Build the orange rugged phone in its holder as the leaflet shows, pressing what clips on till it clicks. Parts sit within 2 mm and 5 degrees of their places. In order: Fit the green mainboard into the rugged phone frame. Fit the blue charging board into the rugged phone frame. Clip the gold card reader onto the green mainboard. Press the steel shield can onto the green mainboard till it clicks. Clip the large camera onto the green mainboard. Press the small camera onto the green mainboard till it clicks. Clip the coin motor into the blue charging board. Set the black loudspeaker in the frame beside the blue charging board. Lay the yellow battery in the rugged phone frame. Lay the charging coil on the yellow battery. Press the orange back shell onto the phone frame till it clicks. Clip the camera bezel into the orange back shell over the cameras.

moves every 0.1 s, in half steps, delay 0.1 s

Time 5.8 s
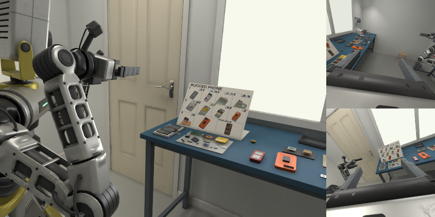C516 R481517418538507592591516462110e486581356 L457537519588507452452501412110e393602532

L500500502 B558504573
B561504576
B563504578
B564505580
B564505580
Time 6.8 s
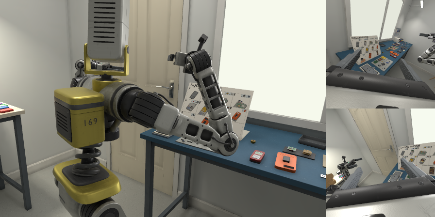C516 R527517497482507598597517517110e562581442 L452537569600507507507501400110e391602544

B552503565
B548503560
B543502553
R498498498 B537502546
L500500498 B531501539
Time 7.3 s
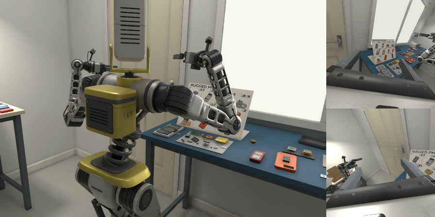C516 R531517535459507591590517540110e579581491 L441537587595507531531501405110e388602549

B525501532
R500500498 B518500524
B512500515
R501500496 L502498498 B505500507
hold
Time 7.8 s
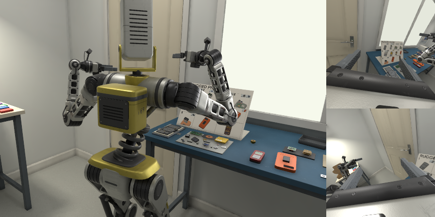C516 R530517553449507586585517550110e582581514 L435538595591507541541501409110e387602550

hold
hold
hold
hold
hold
